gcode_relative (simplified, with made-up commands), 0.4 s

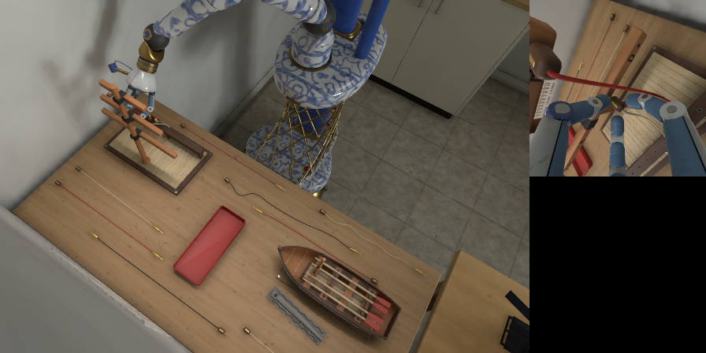R 640 -322 181, 68 -1 -73, -73 2 -68, 24, tips 0 -19 147, 18 10 147, -18 10 146. Base. Camera 1043 387 1152, -42 -22 -88, -55 83 6

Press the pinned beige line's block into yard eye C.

G91 G1 X-22.5 Y0.5 Z-4.1 A4.2 B-11.7 C-3.3 S24.2
